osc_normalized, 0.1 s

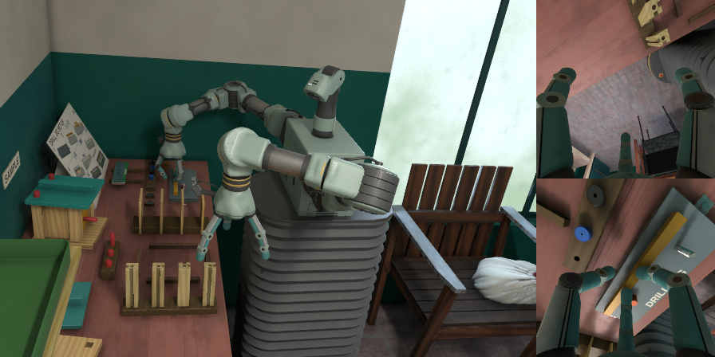R 445 -401 46, 0 0 -100, -100 2 0, 34, tips 0 -26 146, 21 13 145, -20 13 145. L 337 421 288, 0 0 -100, 0 -100 0, 142, tips 0 82 147, 71 -41 147, -71 -41 147. Base. Camera 502 1395 946, -21 -87 -44, -98 18 10

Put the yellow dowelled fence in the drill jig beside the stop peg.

[-0.001, -0.001, 0.033, -0.003, 0.002, -0.005, 0.40, 0.000, 0.000, 0.000, 0.000, 0.000, 0.000, -0.006, 0.003, 0.001, 0.003, -0.002, 0.000, 0.000, 0.000, 0.000, -1.00, 0.000, 0.000, 0.000, 0.000, 0.000, 0.000, 0.000, 0.000, 0.000, 0.000, 0.000, 0.000]
